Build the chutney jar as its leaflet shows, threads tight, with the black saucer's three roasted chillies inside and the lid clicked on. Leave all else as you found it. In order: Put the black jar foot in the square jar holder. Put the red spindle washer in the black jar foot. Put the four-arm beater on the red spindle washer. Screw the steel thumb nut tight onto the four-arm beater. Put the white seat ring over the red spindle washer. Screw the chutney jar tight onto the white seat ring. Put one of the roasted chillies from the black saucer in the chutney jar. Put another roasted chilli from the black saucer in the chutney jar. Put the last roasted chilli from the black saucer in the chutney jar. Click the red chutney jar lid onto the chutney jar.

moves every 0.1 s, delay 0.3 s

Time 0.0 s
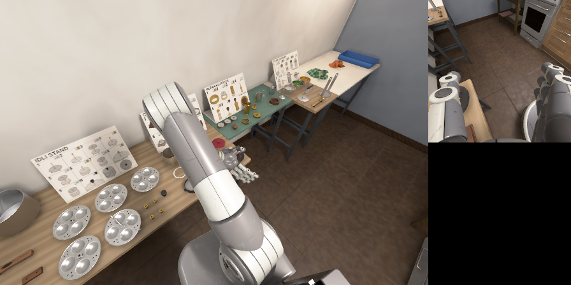C548 R541693382582554519515510402152t500408676i530590678m500590678r470590678e471565332

hold
Ri500503499r500503499
Ri500513494r500513494
Ri500520490r500520490
Ri500528482r500528482
Ri500522485r500522485
Ri500515489r500515489
Ri500507494r500507494
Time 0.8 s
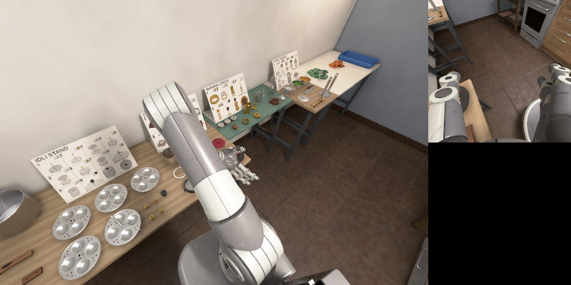C548 R542693382582554519515510402152t500408676i530605671m500590678r470605671e471565332

hold
Rt500501500m500499500
R491502499503501504500t500509500m500491500
R477506498508504509500t500512500m500488500
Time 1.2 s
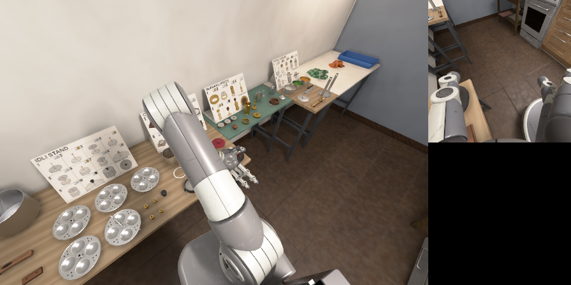C548 R542693382582554519515510402152t500407676i530623659m500590678r470623659e471565332

R465510497512507514500t500511500m500489500
R456513496515508517500t500509499m500490499
R451514496516509519500t500508499m500489499
R450515495515510519500t500507499
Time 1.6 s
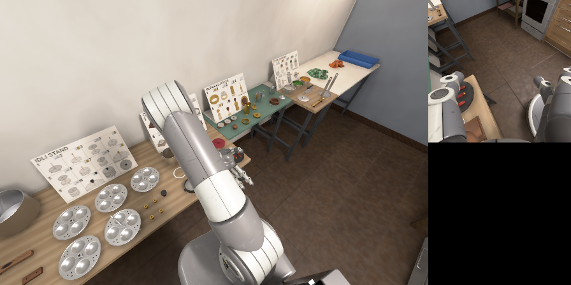C548 R537695382579559520512517402144t500415677i530621661m500582679r470621661e471564330

R451515495514510519500t500506500m500495500
R451515496514510520500t500499501m500497501
R451515496512511522500t500504501i500502498m500486501r500502498
R451515496510511524500t500501500i500504496m500499500r500504496
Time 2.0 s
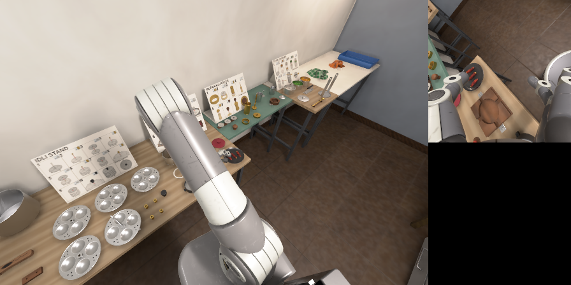C548 R513702380562574526487543410119t500426676i530621661m500568678r470621661e470560326

R453514496507511527500t500505499m500503499
R455514496504511529500
R459513497501511529500m500504500
R462513498499511529500
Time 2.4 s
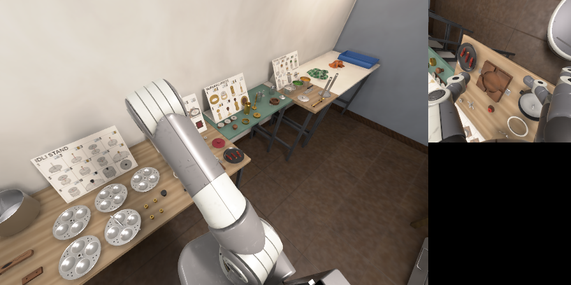C548 R491709379540586532457548424110t500428677i530620661m500561679r470620661e468558321

R465513498497511529500
R467516497495510529500
R477520499495507523500
R489524501497503513500
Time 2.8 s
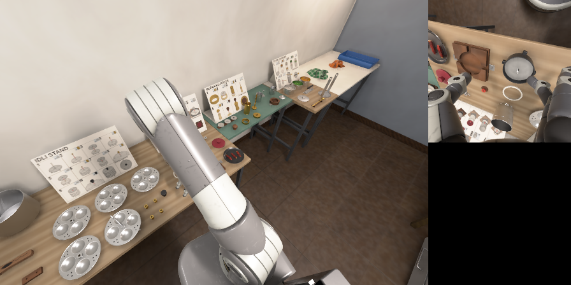C548 R472715377506595529428524435113t500431676i530620661m500567678r470620661e468557320

R497520501
R500510500
hold
hold
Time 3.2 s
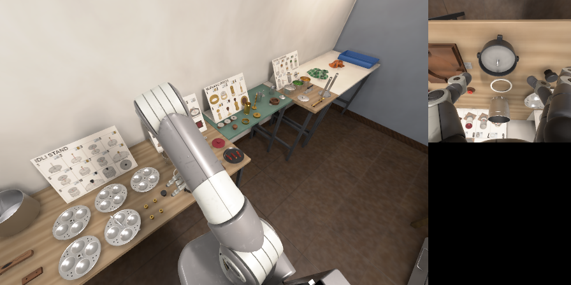C548 R462724376483596524419500442113t500431676i530620661m500567678r470620661e468564327

R501501501
R504507501
R507513502
R506518502
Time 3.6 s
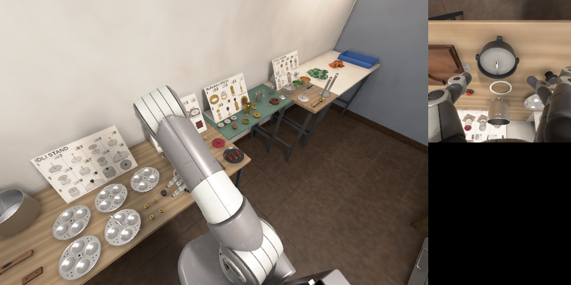C548 R462726376483595524419500442113t500431676i530620661m500567678r470620661e467566329

R502519501
R500519499
R500516500
R501509500
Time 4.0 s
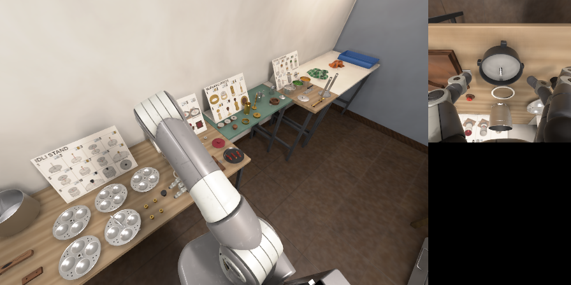C548 R465732377483595524419500441113t500431676i530620661m500567678r470620661e464571331

hold
R500500499
hold
hold
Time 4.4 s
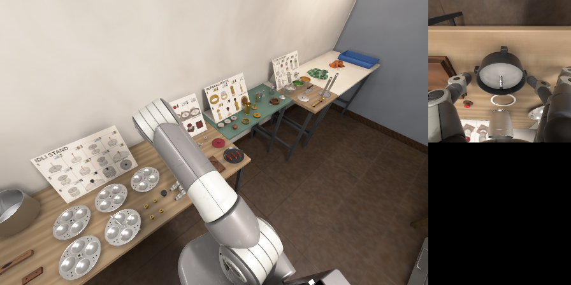C548 R465737377483595524419500442113t500431676i530620661m500567678r470620661e461578333

R500498498
R501497496
R500498496
R500499499
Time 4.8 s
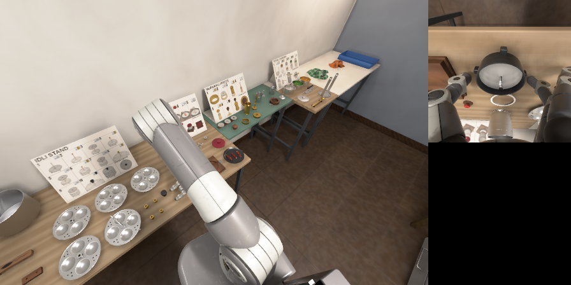C548 R465737377483595524419500441113t500431676i530620661m500567678r470620661e461578333

hold
hold
Rt500505500m500496500
hold
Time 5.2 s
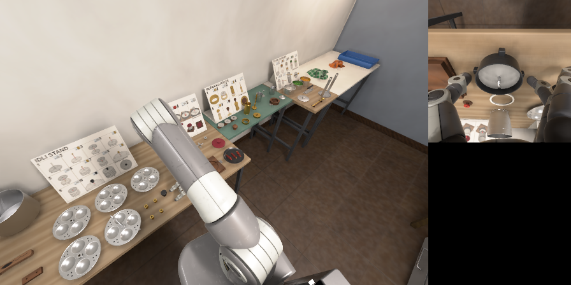C548 R465737376483595524419500441113t500431676i530620661m500567678r470620661e460577332

Rt500505500m500496500
Rm500495500
Rm500495500
Rt500502500m500495500
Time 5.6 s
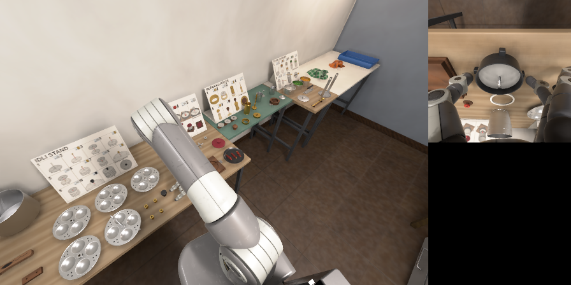C548 R465737376483595524419500441107t500434676i530620661m500564678r470620661e461577332

Rt500503500m500495500
Rt500504500m500495500
Rt500504500m500495500
Rt500504500m500495500
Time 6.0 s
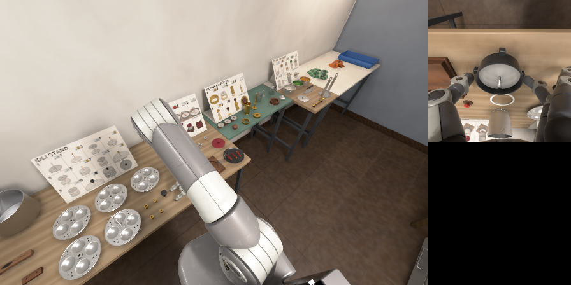C548 R465737376483595524419500441100t500436676i530620661m500559678r470620661e461577332

Rm500499500
Rt500503500m500501500
Rt500499500m500499500
Rt500505500i500503497m500489499r500503497
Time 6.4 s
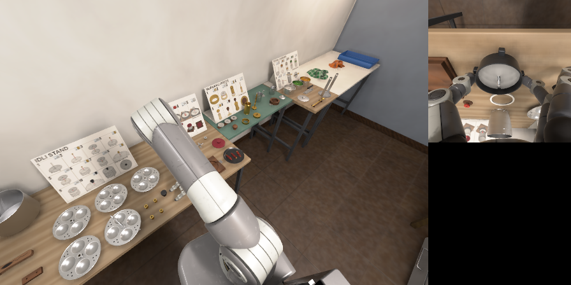C548 R465737376483595524419500441091t500440676i530620661m500555678r470620661e461577332

Rt500511500i500499501m500480498r500499501
Rt500515500i500495504m500476497r500495504
R500498500t500515500i500494505r500494505
R500488499t500517499i500493505m500475497r500493505
R501478498500499500500i500494504r500494504
R503477494500494500500i500495504r500495504
R505481489499488500500i500494504r500494504
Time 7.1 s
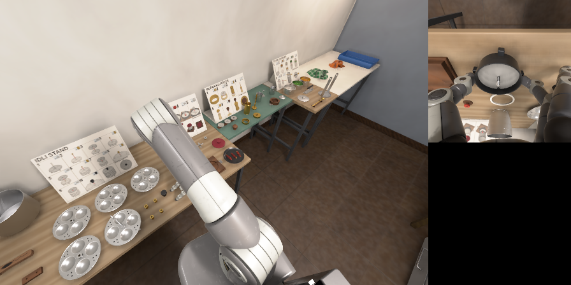C548 R465736376483595524419500441088t500441676i530615665m500552678r470615665e461577332

R505487487499485500500
R505492487500485500500
R505495487500485500500
R504495488500486500500
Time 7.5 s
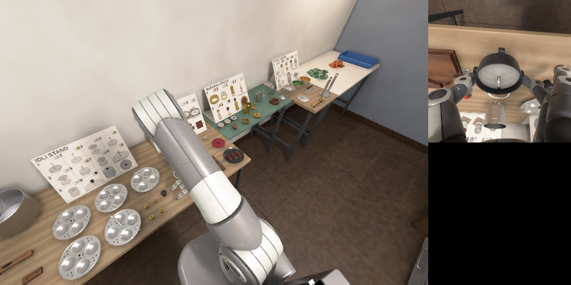C548 R466728373481596522425500434087t500442676i530609670m500553678r470609670e466568330

R505496490500489500500
R503497493500493501500
R501498496500496501500
hold
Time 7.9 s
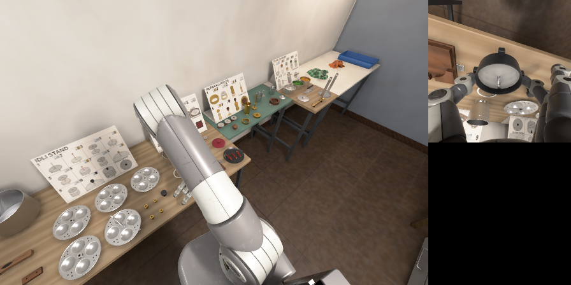C548 R468725367476596517442500419087t500442676i530605672m500553678r470605672e467565328

hold
B501500499
B508500490
B520500474
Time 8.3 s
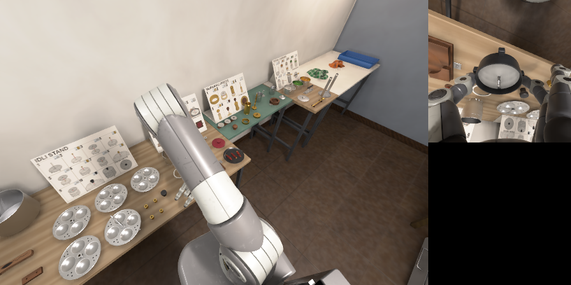C548 R468724365474595516448500415087t500442676i530605672m500553678r470605672e468565328

R501501502 B533499457
B543498444
B548497438
R501499501 B547497439
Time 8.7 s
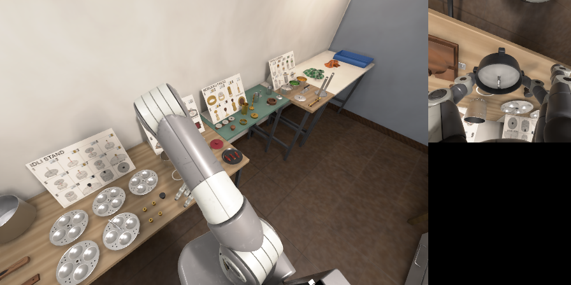C548 R468724366474595516448500415087t500442676i530605672m500553678r470605672e467565330

R501499500 B542498446
B534499459
B522499473
hold
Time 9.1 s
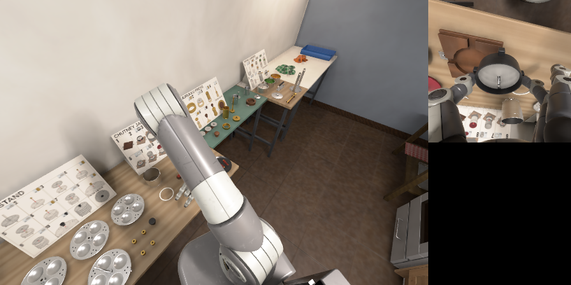C548 R469724365474595516448500415087t500442676i530605672m500553678r470605672e468565328

R500498497
hold
hold
hold
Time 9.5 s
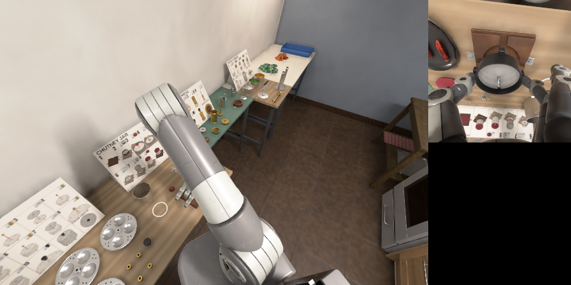C548 R469724365474595515448499415087t500442676i530605672m500553678r470605672e468565328

hold
hold
hold
hold
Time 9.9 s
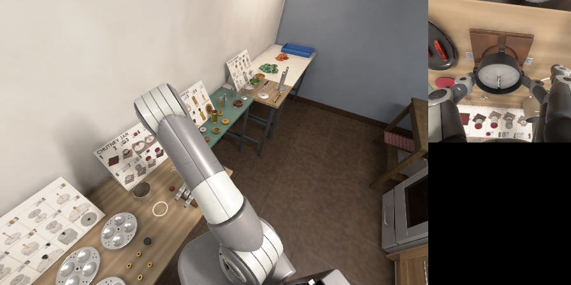C548 R469724365474595516448500415087t500442676i530605672m500553678r470605672e468565328

R500504500
R500508500
R500509500
R500509501
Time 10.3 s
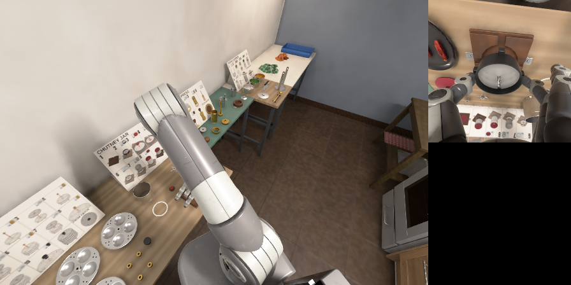C548 R469724365474595516448500415087t500442676i530605672m500553678r470605672e468565328

R500509500500499500500
R499509500
R499509500
R500509500
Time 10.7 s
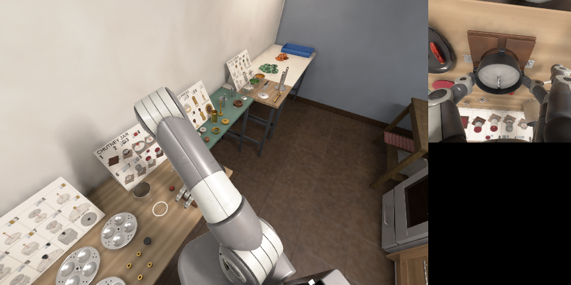C548 R469728365474595516448500415087t500442676i530605672m500553678r470605672e466569330

R501509500
R501508500
R500505500
hold
